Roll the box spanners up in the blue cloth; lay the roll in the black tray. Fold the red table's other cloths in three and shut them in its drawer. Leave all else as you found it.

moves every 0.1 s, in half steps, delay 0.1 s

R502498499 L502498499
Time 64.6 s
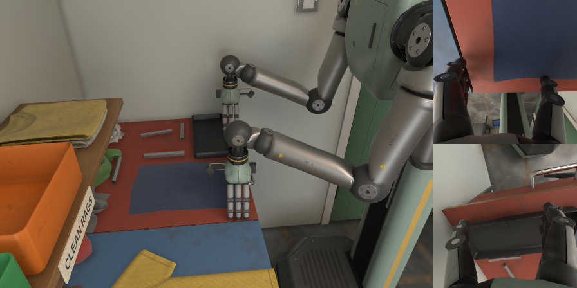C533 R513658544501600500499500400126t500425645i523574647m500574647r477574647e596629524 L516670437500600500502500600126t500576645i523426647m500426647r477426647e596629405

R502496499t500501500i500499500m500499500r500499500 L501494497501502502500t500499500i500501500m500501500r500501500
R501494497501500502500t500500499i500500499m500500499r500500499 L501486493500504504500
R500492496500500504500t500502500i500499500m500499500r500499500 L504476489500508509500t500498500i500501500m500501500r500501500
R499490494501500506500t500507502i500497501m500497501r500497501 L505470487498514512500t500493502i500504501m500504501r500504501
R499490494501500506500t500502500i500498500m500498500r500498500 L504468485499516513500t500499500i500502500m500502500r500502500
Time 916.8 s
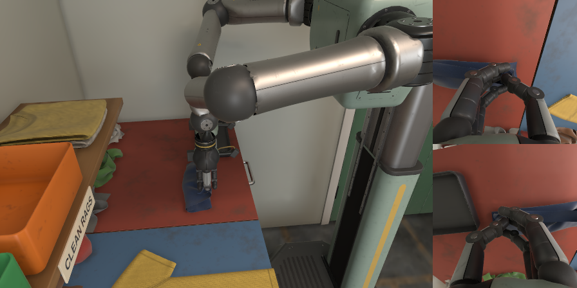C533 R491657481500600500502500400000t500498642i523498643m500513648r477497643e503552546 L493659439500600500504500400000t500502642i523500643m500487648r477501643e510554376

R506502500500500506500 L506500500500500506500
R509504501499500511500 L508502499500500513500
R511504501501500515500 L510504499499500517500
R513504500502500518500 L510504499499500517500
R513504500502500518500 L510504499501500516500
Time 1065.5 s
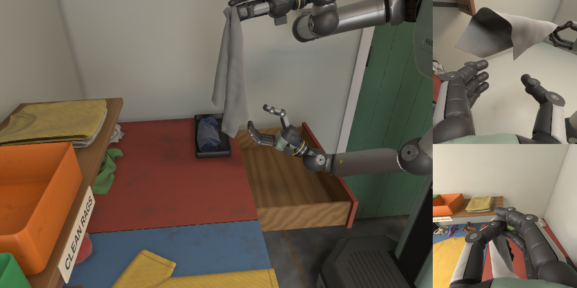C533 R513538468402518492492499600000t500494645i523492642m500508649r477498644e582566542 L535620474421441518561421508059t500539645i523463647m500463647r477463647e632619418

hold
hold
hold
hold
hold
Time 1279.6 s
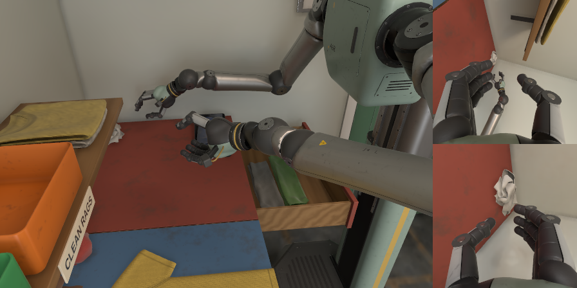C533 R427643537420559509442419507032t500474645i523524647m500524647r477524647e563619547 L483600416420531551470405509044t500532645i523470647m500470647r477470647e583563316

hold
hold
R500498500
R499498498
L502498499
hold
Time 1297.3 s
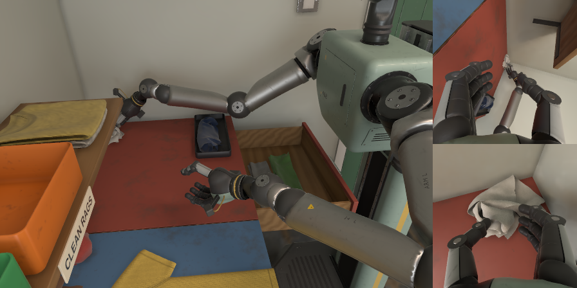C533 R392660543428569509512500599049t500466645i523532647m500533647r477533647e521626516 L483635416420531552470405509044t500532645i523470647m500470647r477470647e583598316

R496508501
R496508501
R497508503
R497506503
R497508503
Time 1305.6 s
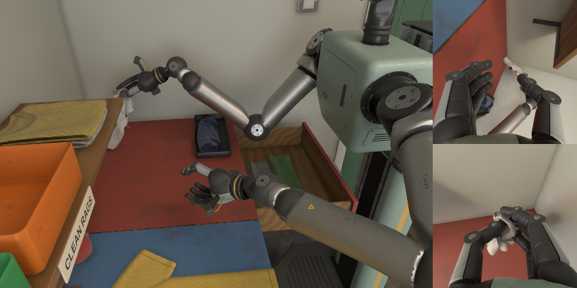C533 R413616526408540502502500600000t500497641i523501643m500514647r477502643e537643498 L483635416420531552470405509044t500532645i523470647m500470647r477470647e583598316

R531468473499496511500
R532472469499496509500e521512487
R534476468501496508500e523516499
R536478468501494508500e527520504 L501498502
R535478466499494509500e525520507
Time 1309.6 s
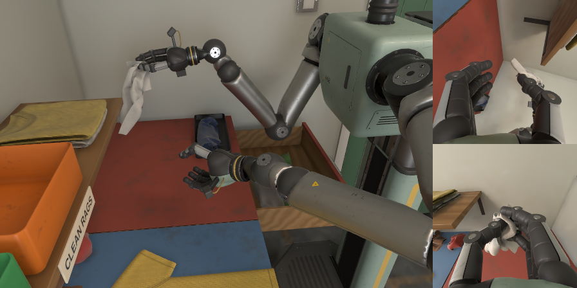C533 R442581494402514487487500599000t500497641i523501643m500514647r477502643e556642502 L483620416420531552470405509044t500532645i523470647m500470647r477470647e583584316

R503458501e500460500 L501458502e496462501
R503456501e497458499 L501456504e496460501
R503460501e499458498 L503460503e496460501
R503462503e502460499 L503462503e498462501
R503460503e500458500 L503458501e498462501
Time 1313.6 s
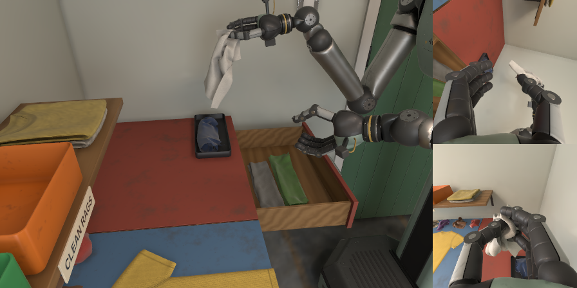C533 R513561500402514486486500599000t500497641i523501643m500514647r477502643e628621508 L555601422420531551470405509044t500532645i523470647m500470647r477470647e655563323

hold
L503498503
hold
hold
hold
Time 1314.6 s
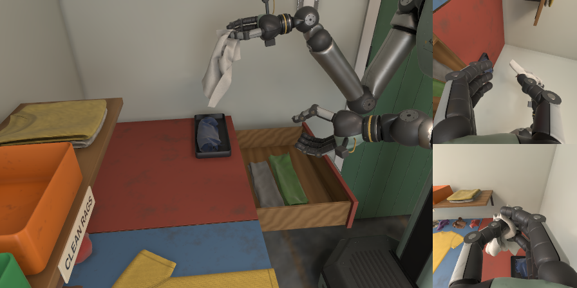C533 R513561500402514486486500599000t500497641i523501643m500514647r477502643e628621508 L555600422420531551470405509044t500532645i523470647m500470647r477470647e655563323

hold
hold
hold
hold
hold
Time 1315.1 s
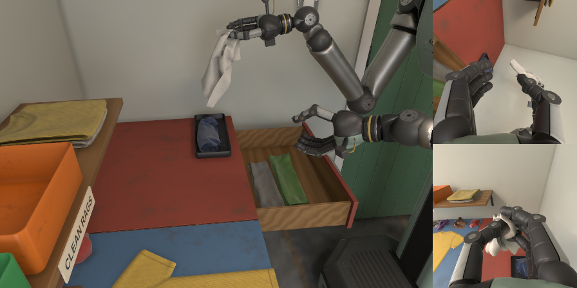C533 R513561500402514486486500599000t500497641i523501643m500514647r477502643e628621508 L555600422420531551470405509044t500532645i523470647m500470647r477470647e655563323

hold
hold
hold
hold
hold
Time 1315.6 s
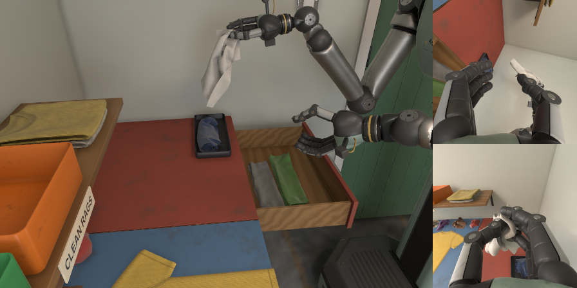C533 R513561500402514486486500599000t500497641i523501643m500514647r477502643e628621508 L555600422420531551470405509044t500532645i523470647m500470647r477470647e655563323

hold
hold
hold
hold
hold
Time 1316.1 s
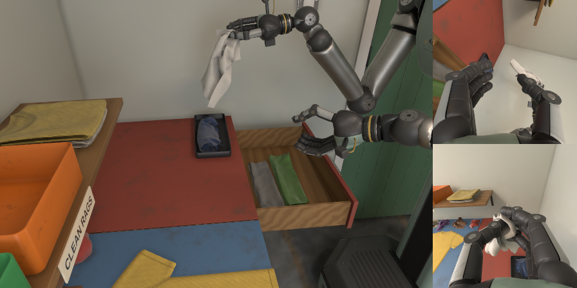C533 R513561500402514486486500599000t500497641i523501643m500514647r477502643e628621508 L555600422420531551470405509044t500532645i523470647m500470647r477470647e655563323

hold
hold
hold
hold
hold
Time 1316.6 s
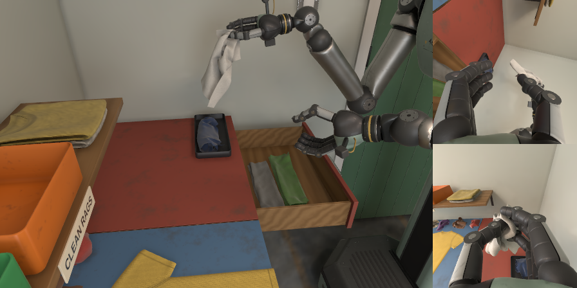C533 R513561500402514486486500599000t500497641i523501643m500514647r477502643e628621508 L555600422420531551470405509044t500532645i523470647m500470647r477470647e655563323

R504496501 L497496511499500504500
R504496499 L491494519497500509500t500501500i500499500m500499500r500499500
R503494497 L488494527497500516500
R504494492500498500500 L485492532496502520500
R506492492 L482492537495502525500m500499500
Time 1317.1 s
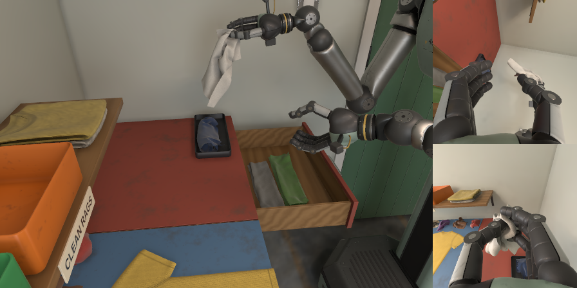C533 R513560499402514486486500599000t500497641i523501643m500514647r477502643e628621509 L552599426418525551478403511045t500532645i523469647m500469647r477469647e652567325

R506490492500498500500 L481490540494502527500t500501500i500499500m500499500r500499500
R506490492 L482490541494502527500
R506490492500498500500 L480490542494502527500t500501500m500499500
R506492492 L480490542496500526500t500501500
R508492491498498501500 L480488542496500526500t500501500i500499500m500499500r500499500
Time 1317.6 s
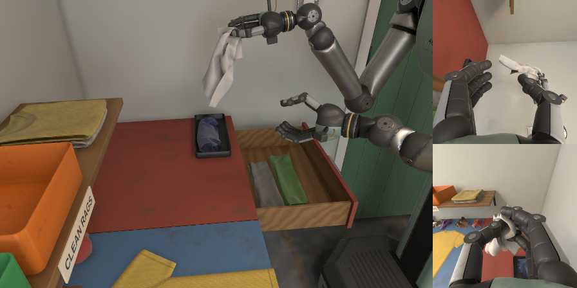C533 R514558496402514485484500599000t500497641i523501643m500514647r477502643e627621509 L546597436415507552502401517047t500533645i523468647m500469647r477468647e644578332

R508492491 L479488540493502525500
R508492491500498500500 L479490540493502525500t500501500i500499500m500499500r500499500
R506490492 L480492542496502526500t500501500
R505490490500498500500 L480492544495502525500
R505490490 L482494543498500521500e466528546
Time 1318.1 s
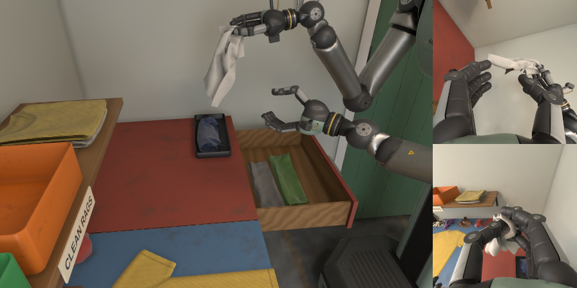C533 R515556493403515483483500598000t500497641i523501643m500514647r477502643e625620510 L539594448416488553528406522049t500534645i523468647m500468646r477468647e634590345

R505490490499498503500 L483496545502498518500
R506490492499496503500 L481498548503498518500
R508492491 L481498548503498518500
R507490489 L483500547503496518500
R505490490 L483500547503496516500
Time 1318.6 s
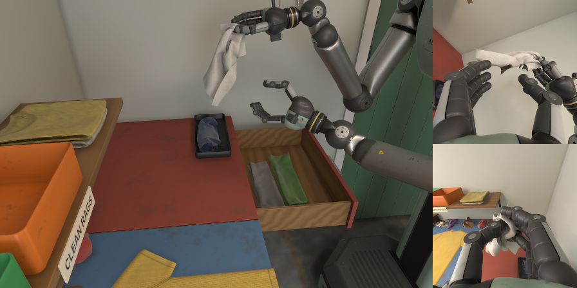C533 R516554490403513481481500598000t500497641i523501643m500514647r477502643e625620508 L534593459419473552542412520049t500534645i523468647m500468646r477468647e628597356

R506492492500498500500 L481500548503498516500
R507492489 L481500548502498518500
R507492489 L483500545502498518500
R505490490500498500500 L483500545503498516500
R505490490 L482498543503498516500
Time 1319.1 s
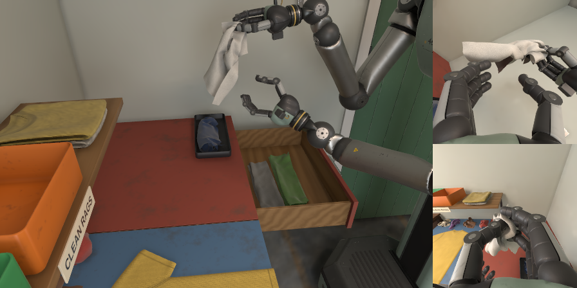C533 R517552487403514479479500598000t500497641i523501643m500514647r477502643e622619511 L528594473424458549556420519049t500534645i523468647m500468646r477468647e621605377

R505492490 L485498538503498516500
R506494492 L487500531502498512500
R506494494 L491500526502498508500
L498498513
hold
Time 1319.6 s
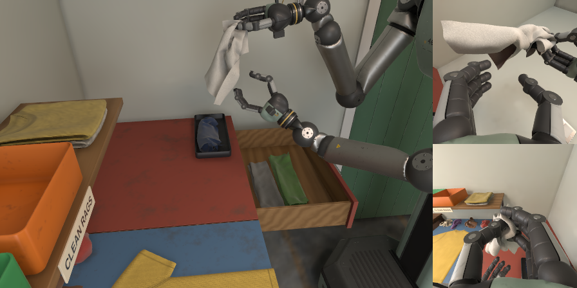C533 R518551485403514479479500598000t500497641i523501643m500514647r477502643e620618513 L524594481427450547564425519049t500534645i523468647m500468646r477468647e619607389

hold
hold
L502498499
hold
hold
hold
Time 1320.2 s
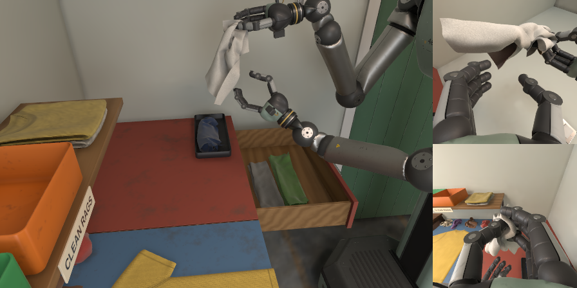C533 R518551485403514479479500598000t500497641i523501643m500514647r477502643e620618513 L524594481427450547563425519049t500534645i523468647m500468646r477468647e619607389

hold
R505496496 L504496499
hold
hold
hold
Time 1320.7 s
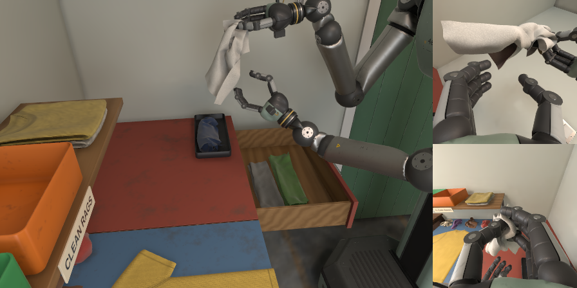C533 R518551485403514479479500598000t500497641i523501643m500514647r477502643e620618514 L524594480427450547563425519049t500534645i523468647m500468646r477468647e619607389

hold
hold
hold
hold
hold
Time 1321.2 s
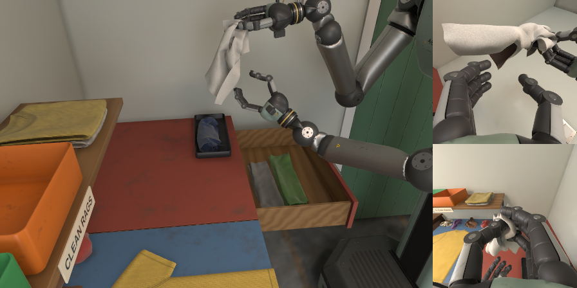C533 R518551485403514479479500598000t500497641i523501643m500514647r477502643e620618514 L524594481427450547563425519049t500534645i523468647m500468646r477468647e619607389

hold
hold
hold
hold
hold
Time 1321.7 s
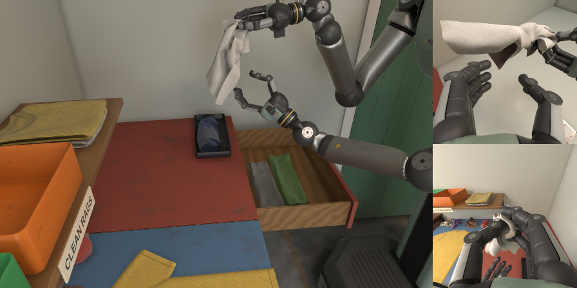C533 R518551485403514479479500598000t500497641i523501643m500514647r477502643e620618514 L524594481427450547563425519049t500534645i523468647m500468646r477468647e619607389

hold
hold
hold
hold
hold
L495496504
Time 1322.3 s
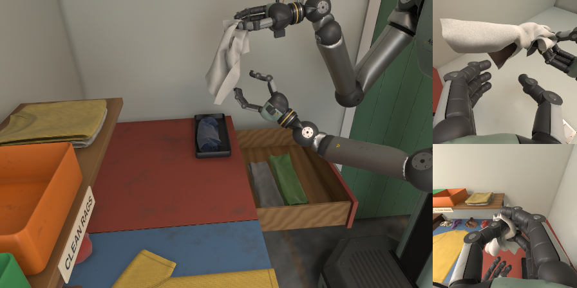C533 R518551485403514479479500598000t500497641i523501643m500514647r477502643e620618514 L524594481427450547563425519049t500534645i523468647m500468646r477468647e619607389

L487492506
L480490510
L477488514t500499500i500501500m500501500r500501500
L475484514t500496500i500502500m500502500r500502500
R504498499 L475482514t500499500m500501500
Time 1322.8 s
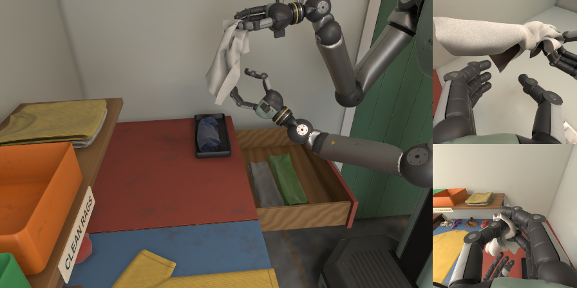C533 R518551485403514479479500598000t500497641i523501643m500514647r477502643e620618514 L520592483427450547564425519049t500534645i523468647m500468646r477468647e616606393

L476482516t500497500m500501500
L476482516t500492498i500505499m500504499r500505499
L478480515t500498500i500502500m500503500r500502500
L479482513t500495499i500503499m500503500r500503499
L483486512t500501500i500501500r500501500
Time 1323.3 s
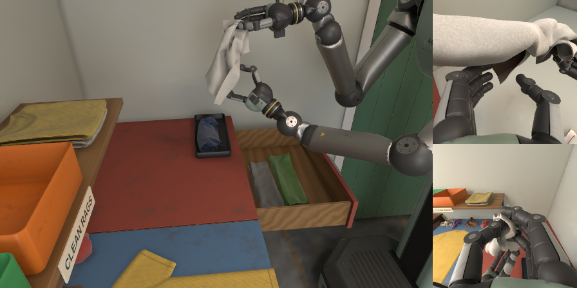C533 R518551485403514479479500598000t500497641i523501643m500514647r477502643e620618514 L512587487427450547564425519040t500529644i523472646m500471646r477472646e612603400

L488486508t500501500
L495490506
hold
hold
hold
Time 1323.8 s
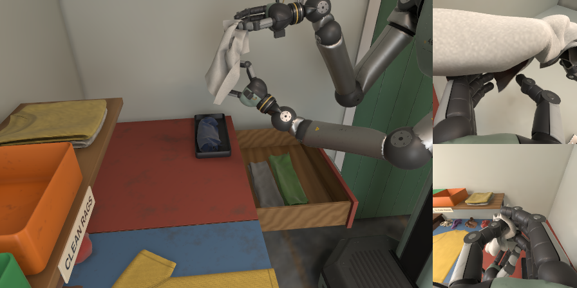C533 R518551485403514479479500598000t500497641i523501643m500514647r477502643e620618514 L509586489427450547564425519039t500529644i523472646m500472646r477472646e611602402

hold
hold
Lt500499500i500501500r500501500
Lt500501500i500500501r500500501
Lt500498500i500502500m500503500r500502500
Lt500496500
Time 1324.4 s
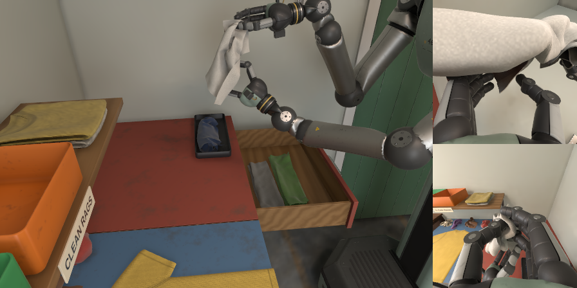C533 R518551485403514479479500598000t500497641i523501643m500514647r477502643e620618514 L509586489427450547563425519039t500529644i523473647m500472646r477473647e611602402

Lt500501501i500501500m500500501r500501500
Lt500499500i500501500m500501500r500501500
Lt500494499i500504499m500503499r500504499
Lt500500501i500501500m500501500r500501500
Lt500498500i500503500m500503500r500503500
Lt500497499i500502500m500502500r500502500
Lt500499500i500500501m500500501r500500501
Lt500499500i500501500m500501500r500501500
Lt500494499i500503499m500503499r500503499
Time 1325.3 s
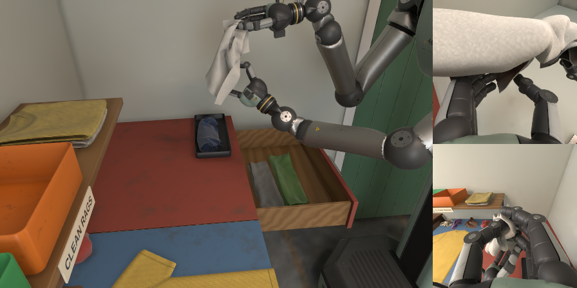C533 R518551485403514479479500598000t500497641i523501643m500514647r477502643e620618514 L509586489427450547563425519027t500523644i523478646m500478646r477478646e611602402

Lt500499501i500503500m500503500r500502500
Lt500498500i500502500m500502500r500502500
Lt500492498i500505499m500505499r500505499
Lt500499500i500501500m500501500r500501500
L501496497
Lt500495498i500503499m500503499r500503499
Lt500500501i500501501m500501501r500501501
L504498499t500496499i500502500m500502500r500502500
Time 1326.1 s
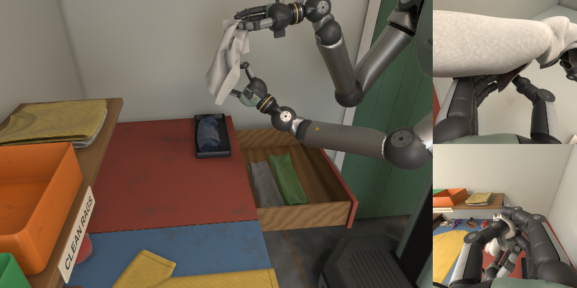C533 R518551485403514479479500598000t500497641i523501643m500514647r477502643e620618514 L509585489427450547563425519019t500518644i523482646m500482646r477482646e611601402

Lt500491497i500505499m500505499r500504499
Lt500487495i500508497m500508497r500508497
Lt500491497i500506498m500506498r500506498
Lt500491497i500505499m500505499r500506499
Li500503500m500503500
Lt500492497i500505499m500505499r500505499
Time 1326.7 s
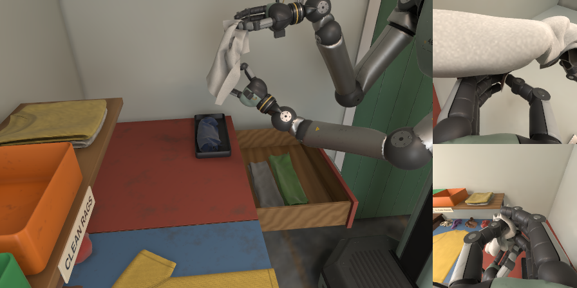C533 R518551485403514479479500598000t500497641i523501643m500514647r477502643e620618514 L509585489427450547563425519001t500507640i523489644m500489644r477489644e611602402

Li500505499m500507498r500505499
Lt500493497
Lt500492497i500503499m500509497r500503499
Li500502500r500502500
Li500502500r500502500
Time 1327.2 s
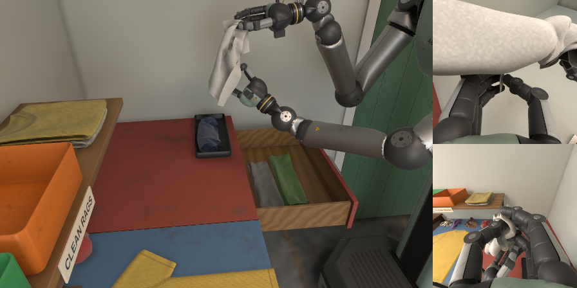C533 R518551485403514479479500598000t500497641i523501643m500514647r477502643e620618514 L509585489427450547563425519000t500505640i523495643m500487645r477495643e611602402

Lt500492496i500502500m500510497
Lm500511497r500502500
Lt500491496i500502500
hold
Lm500512496r500501499
Lt500491496i500502500m500513496r500502500
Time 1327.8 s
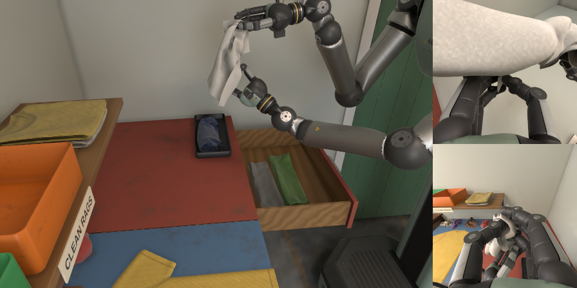C533 R518551485403514479479500598000t500497641i523501643m500514647r477502643e620618514 L509585489427450547563425519000t500503640i523497643m500486647r477497643e611602402

hold
Li500502499
Lt500490495m500515495
Li500502499r500501499
hold
Lr500501500
Lr500501500
hold
Lm500516494
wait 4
R496498499 L505494496499500496500
R486500502 L508492493498500492500
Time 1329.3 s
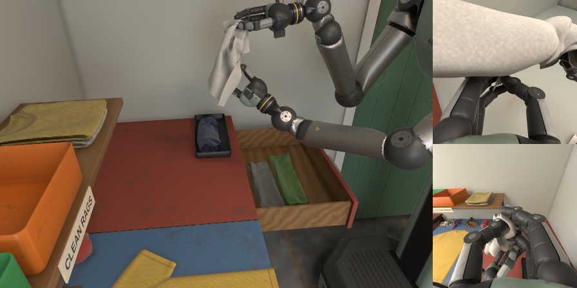C533 R518551485403514479479500598000t500497641i523501643m500514647r477502643e620618514 L509585489427450547563425519000t500501641i523500643m500485648r477500643e611601401

R480500504501500497500 L510488493496502489500
R478500505501502497500 L512486490497504484500
R473498506 L512484490497504482500
R469500510499502498500 L512482490496504480500
R469500508499502498500e484488488 L512478490496502480500
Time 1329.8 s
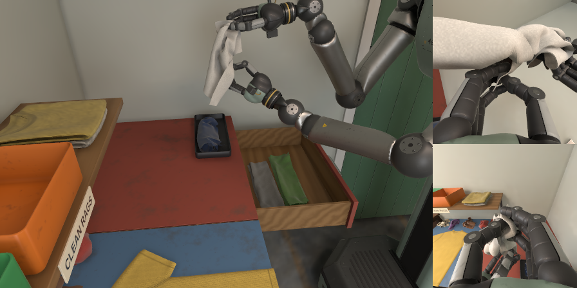C533 R512551486403515480480500598000t500497641i523501643m500514647r477502643e618616509 L511583487423461549554418520000t500501640i523500642m500485648r477500643e610600392

R469500508502502499500 L510476486496502480500e491474457
R470502512502502499500 L508472485496500480500
R473502513499502498500r500499500 L505468484496500480500
R478504515499502498500 L503468482496500480500
R481506519501504497500i500499500 L502466480495500478500
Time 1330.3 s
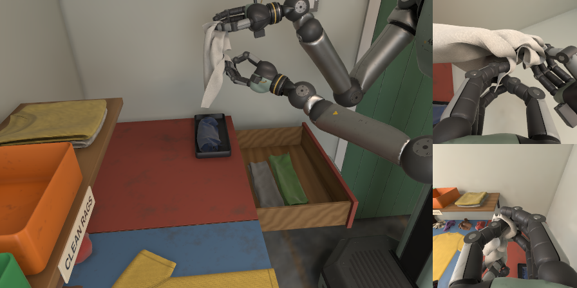C533 R502552489403517482481500598000t500497641i523501643m500514647r477502643e615613506 L513577484417478551538410522000t500501640i523500643m500485648r477500643e609594380

R485508526501504496500 L503466482495498478500
R488510529501504496500m500485495 L503466482496498480500
R491512530501504496500 L501466483496500480500
R491512530501504496500 L499464484496500480500
R492514528501504496500 L498460486498498480500
